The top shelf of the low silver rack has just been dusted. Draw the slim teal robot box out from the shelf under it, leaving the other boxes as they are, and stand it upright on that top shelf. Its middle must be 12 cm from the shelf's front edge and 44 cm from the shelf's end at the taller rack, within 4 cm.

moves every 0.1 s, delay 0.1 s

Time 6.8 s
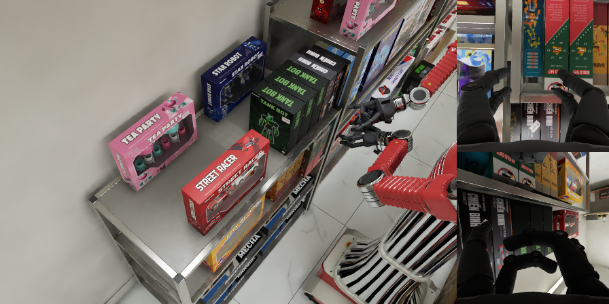C553 R622766495407537495505498400036t518426647i518478598m482574647r482522598e733700539 L628806508432545558435500424078t518548647i518454647m482454647r482546647e621761410

hold
hold
R500501499e504508499 L501501499
R500506499e513523497 L501507499e500508499
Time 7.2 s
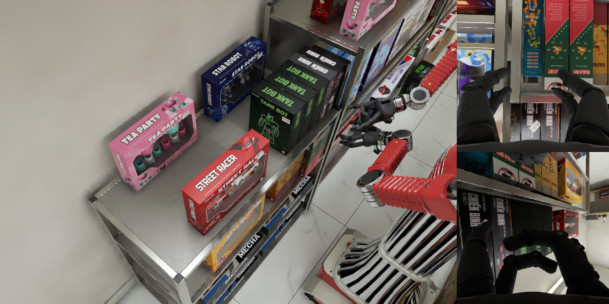C553 R622767495407537495505498400036t518426647i518478598m482574647r482522598e734701539 L628806509432545558435500424078t518548647i518454647m482454647r482546647e621761410

R501514500e518535495 L501514500e500516499
R501520500e517541495 L501520500e500521500
R501525500e515544494 L500525500e501523500
R500525500e511540494 L500525500e501522499
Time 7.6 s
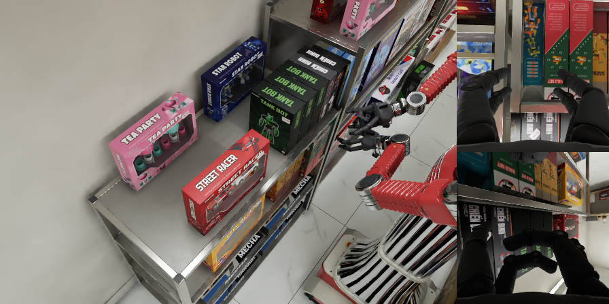C553 R622777495407538495505498400036t518426647i518478598m482574647r482522598e740718537 L628816509432545558435500424078t518548647i518454647m482454647r482546647e621769410

R501522500e508534496 L501522499e500522499
R501519499e507530497 L501519499e499522500
R500519499e506530497 L500519500e498522500
R500519499e505530497 L500519500e499522500
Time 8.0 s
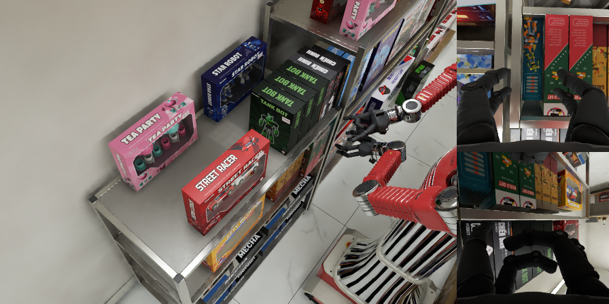C553 R622785495407537495505498400036t518426647i518478598m482574647r482522598e743732535 L628824508432545558435500424078t518548647i518454647m482454647r482546647e621779410

R500520499e506531497 L500520500e499522500
R501519500e506529497 L501519499e498522500
R501520500e506530496 L501520499e498522500
R500519500e506531496 L500519500e498522500
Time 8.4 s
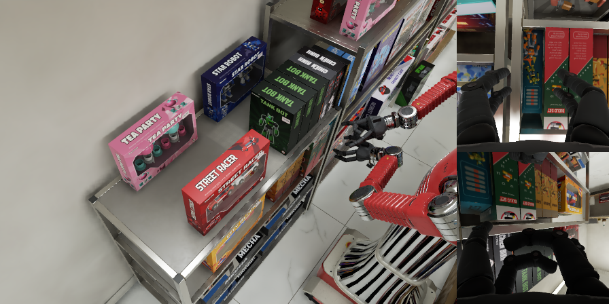C553 R623795495407538495505498400036t518426647i518478598m482574647r482522598e746745534 L629834508432545558435500424078t518548647i518454647m482454647r482546647e621788410

R500512499e506528497 L499513500e496521500
R500505499e506520497 L500506500e497514500
Re504510497
hold
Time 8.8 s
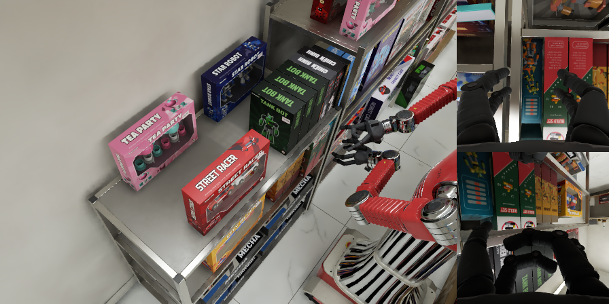C553 R622798495407537495505498400036t518426647i518478598m482574647r482522598e748754533 L628838509432545558435500424078t518548647i518454647m482454647r482546647e620794410

hold
hold
R498500501
R489501508 L499499500
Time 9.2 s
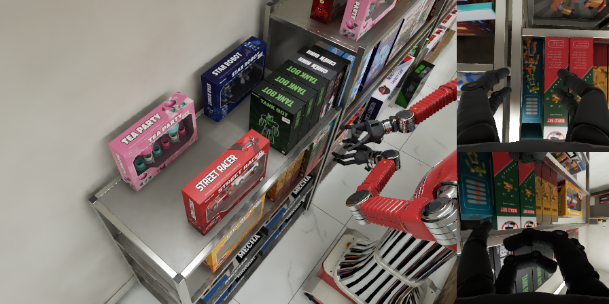C553 R622798495407537495505498400036t518426647i518478598m482574647r482522598e748754533 L628838509432545558435500424078t518548647i518454647m482454647r482546647e620794410

R480503515 L498500500501501499500
R475503518 L497501501
R477501517 L498500501500500500500
R480500516 L498500501
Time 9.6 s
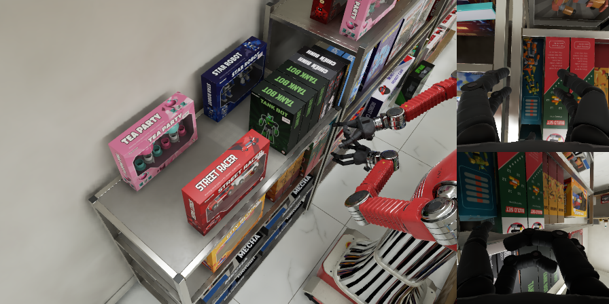C553 R613800502407537495505498400036t518426647i518478598m482574647r482522598e741754534 L627838509433545559434501425078t518548647i518454647m482454647r482546647e619794410

R483501513 L498500501
R488504508 L497500501
R494507504 L497500502
R498510502 L496499503
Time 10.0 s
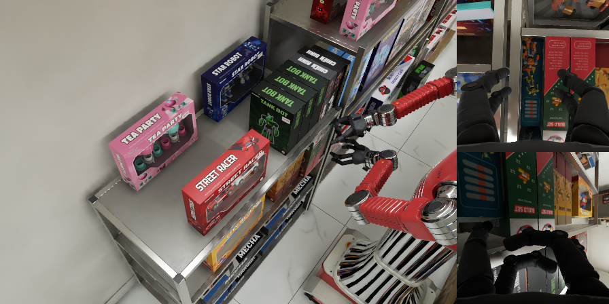C553 R607802507407537495505498400036t518426647i518478598m482574647r482522598e736755535 L626839510433545559434500425078t518548647i518454647m482454647r482546647e619794410

R500510500500500499500 L496497503
R500506499497502496500 L495497503
R500501498492504493500 L495497504
R502497496489505490500 L495497505
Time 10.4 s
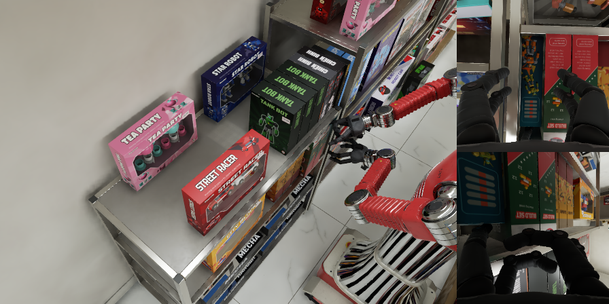C553 R606803506409541496502496400038t515424646i518478598m482574647r482522598e734754535 L624838511433545559434500424078t518548647i518454647m482454647r482546647e619793411

R504495494487507488500 L496496505
R506495493486507487500 L496494504
R507496493486507486500 L496491503499500499500
R507497493485507486500 L496488503
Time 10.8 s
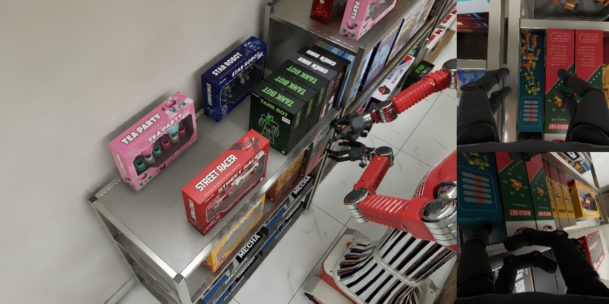C553 R608800504416555497492481402037t514425646i518478598m482574647r482522598e729745539 L622836513433546558434500424078t518548647i518454647m482454647r482546647e618792412

R506498493485508486500 L496485504
R505500494485508487500 L496483503
R504501495485507487500e488484503 L496482503
R504503497485507487500e489484503 L497482502
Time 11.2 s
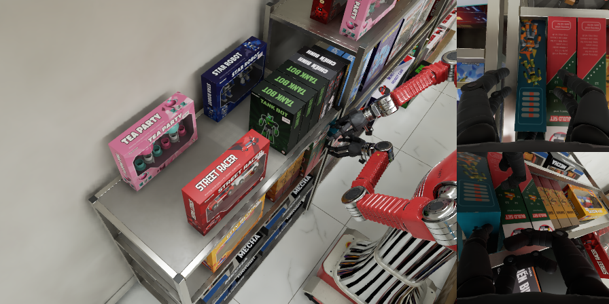C553 R610798502427568494477467408036t514426646i518478598m482574647r482522598e724737540 L620829514433546558434500425078t518548647i518454647m482454647r482546647e615790412

R502504498486507487500e488487502 L498482502
R501504499485507487500e488489501 L498481502
R499504501485507488500e488491500 L498480501
R497505503485507488500 L499479501
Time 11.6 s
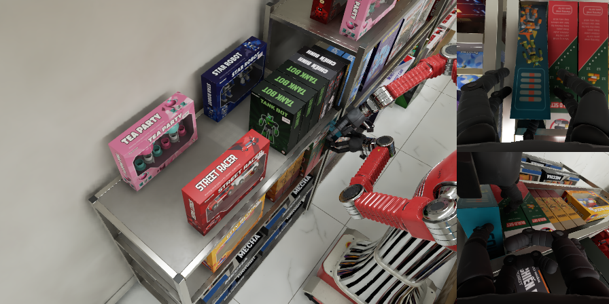C553 R610797502440579489461458418035t516427647i518478598m482574647r482522598e718731541 L620821515433546558434501425078t518548647i518454647m482454647r482546647e613788413

R497505503487506489500 L499481501
R498505502490504493500 L499487501
hold
L501498500
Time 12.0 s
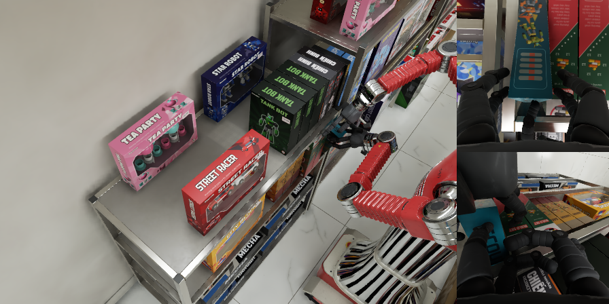C553 R609798503448584483450454426035t517427647i518478598m482574647r482522598e714729541 L619816515433546558434500424078t518548647i518454647m482454647r482546647e611787414

L501499500
hold
hold
L500500500
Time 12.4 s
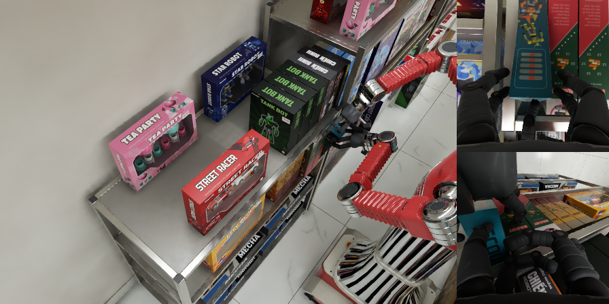C553 R609798503448584483450454426035t518427647i518478598m482574647r482522598e714729541 L619816515433546558434500424078t518548647i518454647m482454647r482546647e611787414

hold
hold
hold
hold
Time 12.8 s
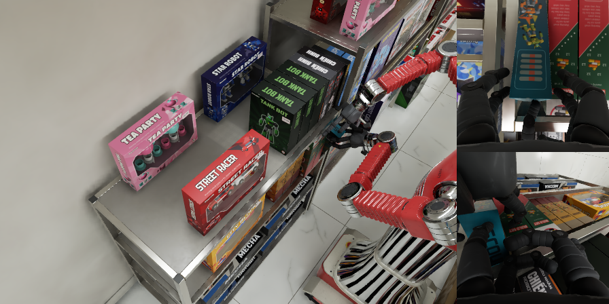C553 R609798503448584483450454426035t518427647i518478598m482574647r482522598e714729541 L619816515433546558434500424078t518548647i518454647m482454647r482546647e611787414

hold
hold
Lt500497500i500503500m500503500r500497500
Lt500495500i500505500m500505500r500495500
hold
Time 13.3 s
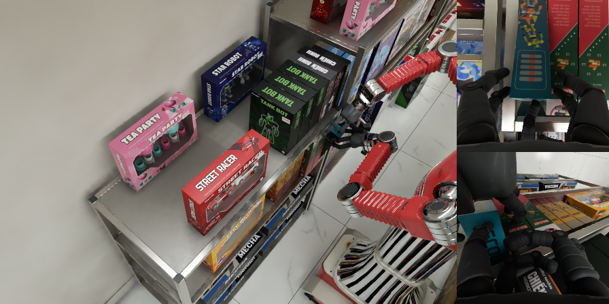C553 R609798503448584483450454426035t518427647i518478598m482574647r482522598e714729541 L619816515433546558434500424075t518546647i518455647m482455647r482545647e611787414

Lt500496500i500505500m500505500r500495500
Lt500496500i500505500m500505500r500495500
Lt500496500i500505500m500505500r500495500
Lt500495500i500505500m500505500r500495500
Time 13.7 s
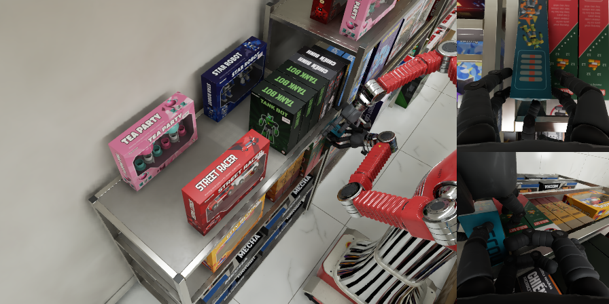C553 R609798503448584483450454426035t518427647i518478598m482574647r482522598e714729541 L619816515433546558434500424064t518540647i518461647m482461647r482539647e611787414

Lt500495500i500505500m500505500r500495500
Lt500495500i500505500m500501500r500495500
Lt500495500i500500499r500495500
Lt500494500i500499500m500499500r500495500
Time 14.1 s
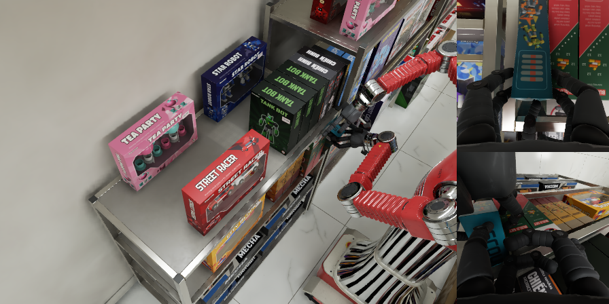C553 R609798503448584483450454426034t518428647i518478598m482574647r482522598e714729541 L619816515433546558434500425054t518534647i518464647m482463647r482534647e612787414

Lt500499500i500502500m500502500r500499500
Lt500493498i500515498m500514498r500490498
Lt500486496i500526494m500525494r500480494
Lt500480494i500530491m500530491r500472491
Lm500528492
R501495500 Li500528492
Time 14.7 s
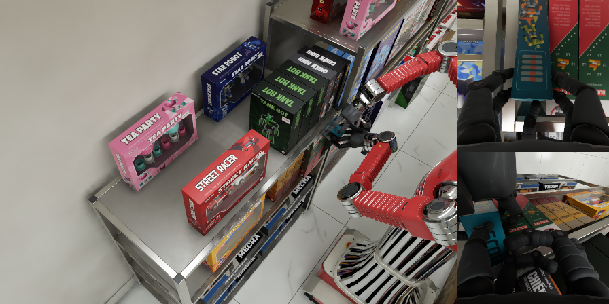C553 R609798502448584483450454426034t518428647i518478598m482574647r482522598e714729541 L619816515433546558434500424050t518531647i518466646m482466646r482531646e611787414

R502478501
R508466509
R522467520
R533475530e544489500 L503498498498500498500e497498501
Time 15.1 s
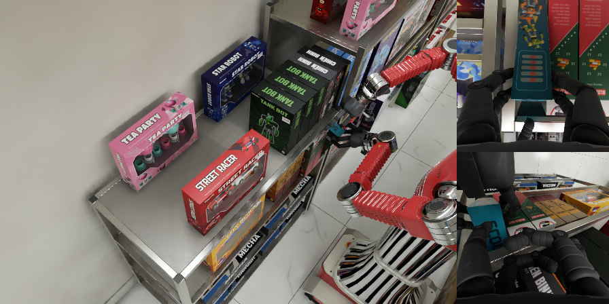C553 R615786508447583482451453427036t518426647i518478598m482574647r482522598e722725541 L619816515433547558434500425050t518531646i518466646m482466646r482531646e611787414

R538481535e549491498 L506495495495500495500
R540486537 L512492489493500491500
R541491536 L521490482490500488500
R543496535 L528490475491501489500
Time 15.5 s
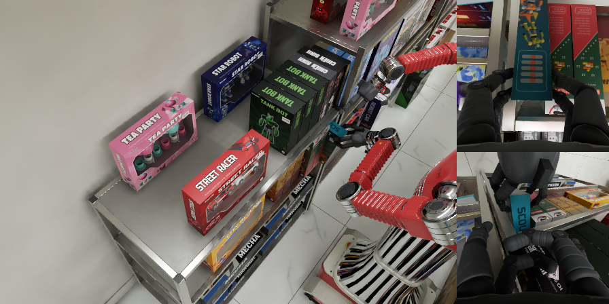C553 R630781523447583481451452427036t518426647i518478598m482574647r482522598e743723539 L624815511440561552434500425049t518531646i518466646m482465646r482531646e611787414

R543501534 L531492469494502493500
R538502531 L529495464497504497500
R528501522 L527496463500506500500e496509484
R518501514 L522497462501508501500
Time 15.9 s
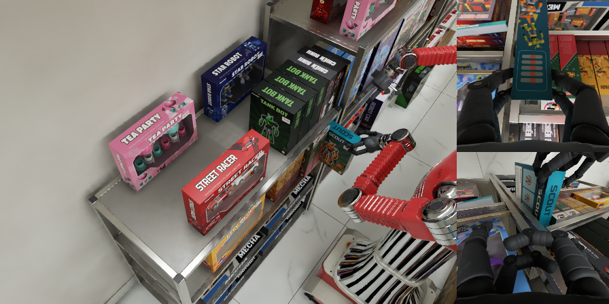C553 R647782536447583481451452427036t518426647i518478598m482574647r482522598e758725534 L638813494449568553429501430049t518531646i518466646m482465646r482531646e612792409

R508500506 L515497464501510500500
L506498464500512500500
L498497464500514501500
L486498468501516501500
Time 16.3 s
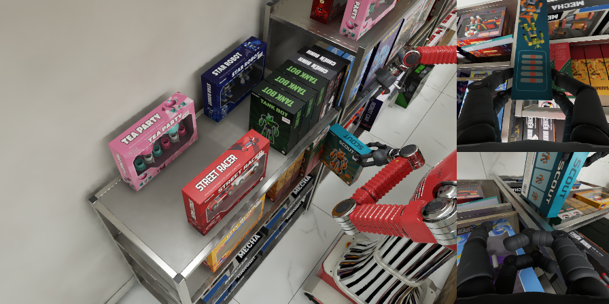C553 R648783537447583481451452427036t518426647i518478598m482574647r482522598e760725534 L641813481458568560418501443049t518531646i518466646m482465646r482531646e603794397

R500498499 L472498473501518500500
L462499476501519500500
L461498478501519501500e447467445
L462498478501519501500e452460444
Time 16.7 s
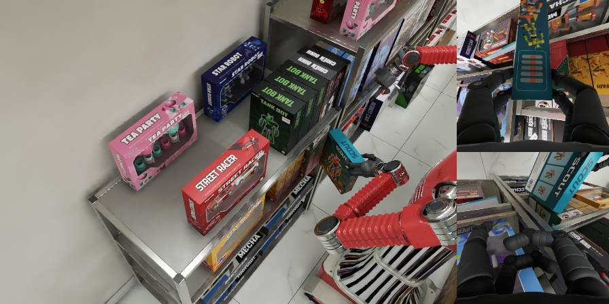C553 R648782537447583481451453427036t518426647i518478598m482574647r482522598e759725534 L625813469479568571404501471049t518531646i518466646m482465646r482531646e580784375

L463498478501519500500
L462499478500519500500
L462498478501519500500
L461496477501519500500
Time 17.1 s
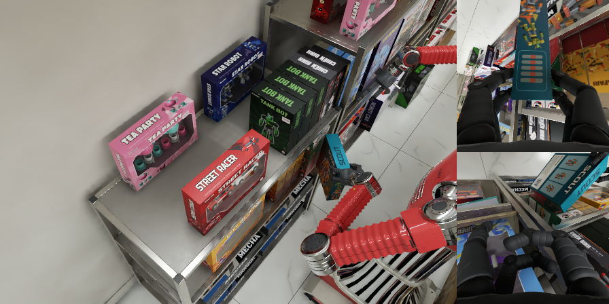C553 R648782537447583481451453427036t518426647i518478598m482574647r482522598e759725534 L611813461497568573400501495049t518531646i518466646m482465646r482531646e566765351

L459493474501520500500
L462488474501517500500
L467482476501512499500
L472478477501509499500
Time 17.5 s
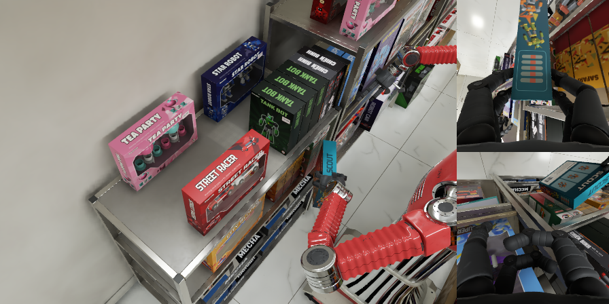C553 R648782537447583481451453427036t518426647i518478598m482574647r482522598e759725534 L595809450515568572402501519049t518531646i518466646m482465646r482531646e561742334

L473471474501506500500
L475464472
L478458471501499500500
L480456471500498500500
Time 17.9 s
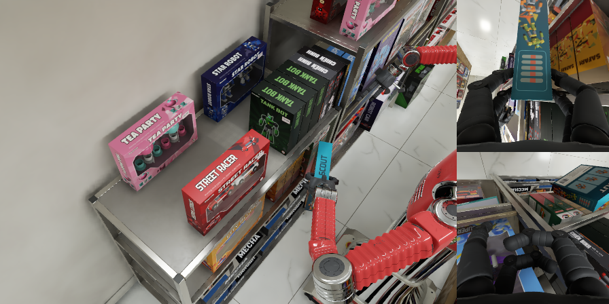C553 R648782537447583481451453427036t518426647i518478598m482574647r482522598e759725534 L584795439518567572403501523049t518531646i518466646m482465646r482531646e566728319

L482456471500498500500
L482456471500498499500
L481456471500498499500
L481457471500498500500
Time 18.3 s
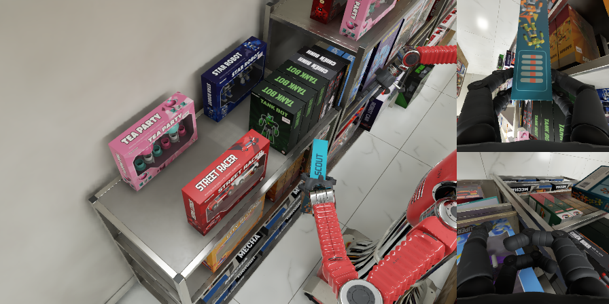C553 R648782537447583481451453427036t518426647i518478598m482574647r482522598e759725534 L575777427515567572402501520049t518531646i518466646m482465646r482531646e576725304

L480455470501498500500
L480455470501498500500
L480455471500498500500
L480456471500498500500
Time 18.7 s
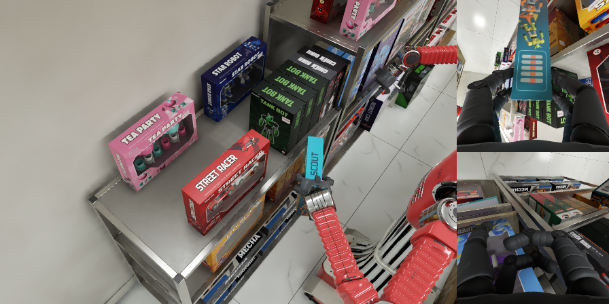C553 R648782537447583481451453427036t518426647i518478598m482574647r482522598e759725534 L566758414513567573401501516049t518531646i518466646m482466646r482531646e586725294

L480457471500498500500e512505491
Re500498500 L480456471500497499500e508506494
L486459476500493499500
L493463483500488500500
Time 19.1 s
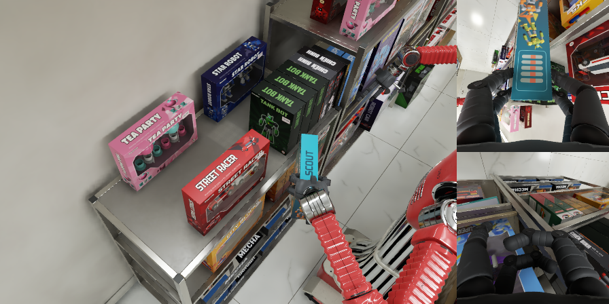C553 R648782537447583481451453427036t518426647i518478598m482574647r482522598e759724534 L558740403508567574401501510049t518531646i518466646m482466646r482531646e590727291

L500473491500487500500
L504482497500489500500
L504491500501494500500
L502496500501498500500
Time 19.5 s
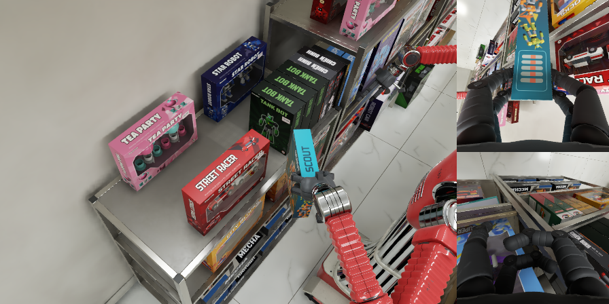C553 R648782537447583481451453427036t518426647i518478598m482574647r482522598e759724534 L558732401497568574400501495049t518531646i518466646m482466646r482531646e591727290

hold
L500498499501500500500
hold
hold
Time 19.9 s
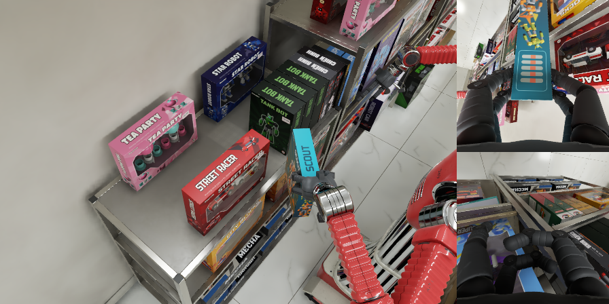C553 R648782537447583481451453427036t518426647i518478598m482574647r482522598e759724534 L558732401497567574400501495049t518531646i518466646m482466646r482531646e591727290

hold
L501497499
hold
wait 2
L502498506501496500500
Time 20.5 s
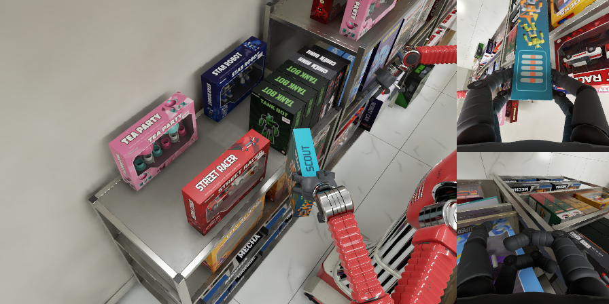C553 R648782537447583481451453427036t518426647i518478598m482574647r482522598e759724534 L558732400497567574400501495049t518531646i518466646m482466646r482531646e591727290

L502498513501491500500
L503498520500487500500
L503498525500484500500
L501498529501483501500
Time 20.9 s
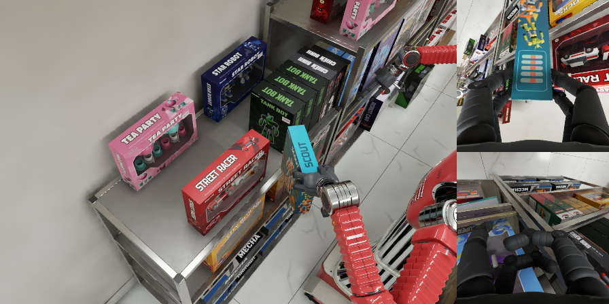C553 R648782537447583481451453427036t518426647i518478598m482574647r482522598e759724534 L559732407486568572402501480049t518531646i518466646m482466646r482531646e587724293

L498498533501482501500
L494498537501482500500
L490499541501483500500e467477542
L487501542501484500500
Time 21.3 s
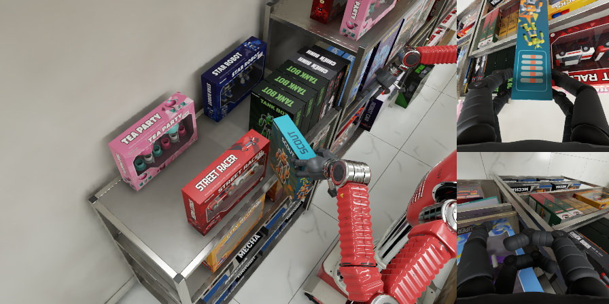C553 R648782537447583481451453427036t518426647i518478598m482574647r482522598e759724534 L556732424466568565412501453049t518531646i518466646m482466646r482531646e573716308

L486500541501484501500
L485501539501485500500
L484502538502486500500
L483503536501487501500
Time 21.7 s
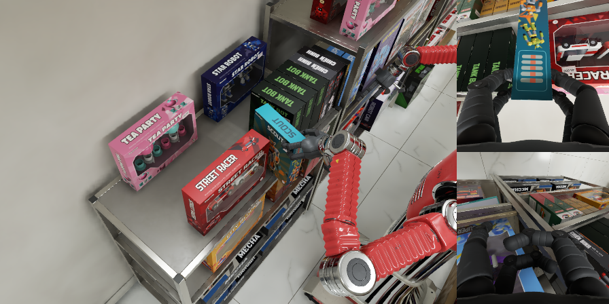C553 R648782537447583481451453427036t518426647i518478598m482574647r482522598e759724534 L550733440454568557423501437049t518531646i518466646m482466646r482531646e563708329

L483503534501488501500e488489547
L486501528501490501500e492491538
L490500519501493501500e495496525
L495503508e498500513
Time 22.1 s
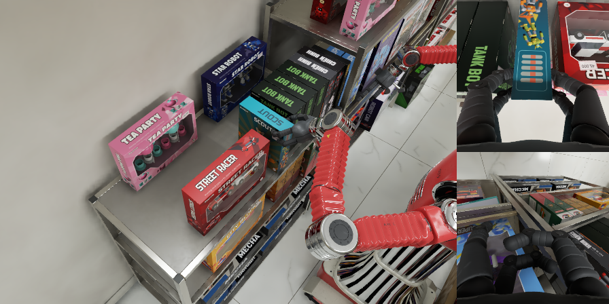C553 R648782537447583481451453427036t518426647i518478598m482574647r482522598e759724534 L543735453445568549434501425049t518531646i518466646m482466646r482531646e559705345

L499506501500499500500
L501506499499500499500
L501504499499500499500
hold
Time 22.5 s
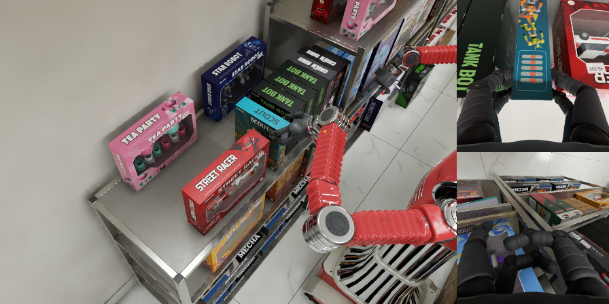C553 R648782537447583481451453427036t518426647i518478598m482574647r482522598e759724534 L542738455445569547435501424049t518531646i518466646m482466646r482531646e558705347

hold
hold
L501500499
L501498499
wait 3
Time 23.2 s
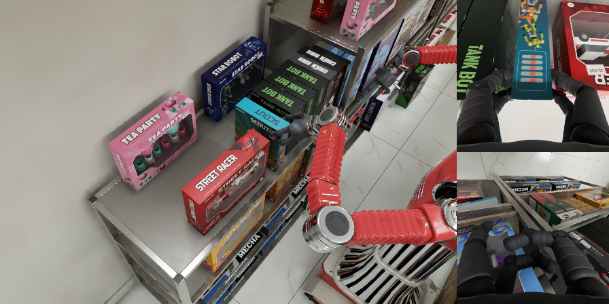C553 R648782537447583481451453427036t518426647i518478598m482574647r482522598e759724534 L542738455445569547435501424049t518531646i518466646m482465646r482531646e558705347

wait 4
Lt500483495i500526493m500526492r500474491
Lt500492498i500513498m500513498r500487497
Lt500501500i500500501m500500501r500500501
Li500499500m500499500r500501500
hold
Lt500500499i500500499m500500499r500500499
Lt500501500i500499500m500499500r500501500
Lt500506500i500496500m500496500r500506500
Lt500507500i500494500m500494500r500507500
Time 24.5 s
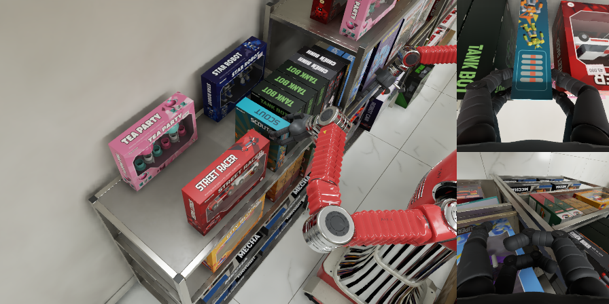C553 R648782537447583481451453427036t518426647i518478598m482574647r482522598e759724534 L542738454445569547435501424056t518534646i518463646m482462647r482534647e558705347

Lt500505500i500496500m500496500
Li500499500m500499500
L504495496i500501500m500502500r500501500
L510490491499500499500
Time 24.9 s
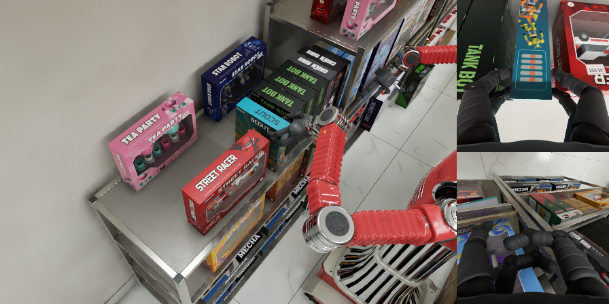C553 R648782537447583481451453427036t518426647i518478598m482574647r482522598e759724534 L542738454445569547435501424066t518540646i518459647m482458647r482540647e558705346

L517481484499501499500
L523473477i500501500
L524468469500503500500
L523468464500506500500
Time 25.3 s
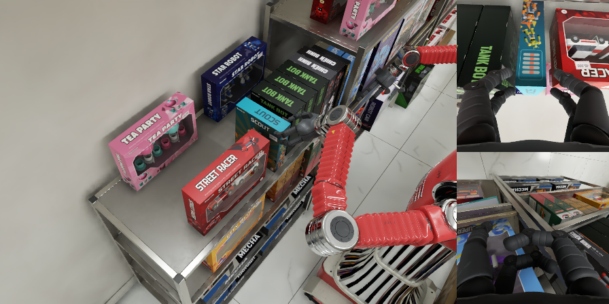C553 R648782537447583481451453427036t518426647i518478598m482574647r482522598e759724534 L551728445447570548434501425065t518540646i518460647m482460647r482540647e561702339

L520472465500507500500
L515479472500506500500
L509487483
L503494494
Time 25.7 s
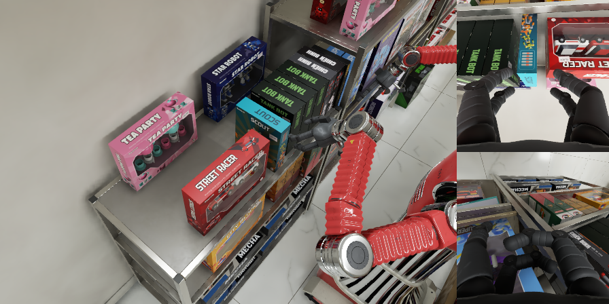C553 R648782537447583481451453427036t518426647i518478598m482574647r482522598e759724534 L558719433451569552428501431065t518540646i518460647m482460647r482540647e565703327

hold
hold
L500499499500501500500
hold
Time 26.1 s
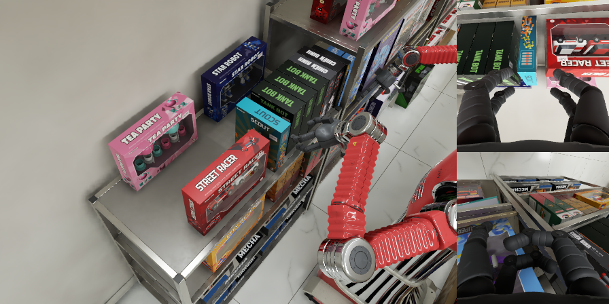C553 R648782537447583481451453427036t518426647i518478598m482574647r482522598e759724534 L557719433451570552428501431065t518540646i518460647m482460647r482540647e565703327

L501499499500500500500
L501499500
hold
hold
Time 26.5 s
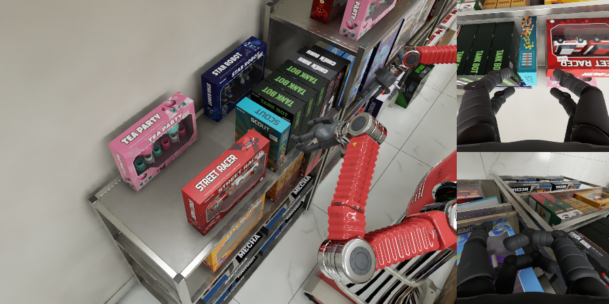C553 R648782537447583481451453427036t518426647i518478598m482574647r482522598e759724534 L558719433451570552427501431065t518540646i518460647m482460647r482540647e565703327

hold
hold
hold
hold
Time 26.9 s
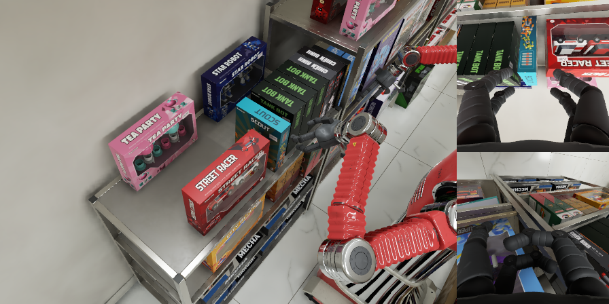C553 R648782537447583481451453427036t518426647i518478598m482574647r482522598e759724534 L558719433451570552427501431065t518540646i518460647m482460647r482540647e565703327

hold
hold
hold
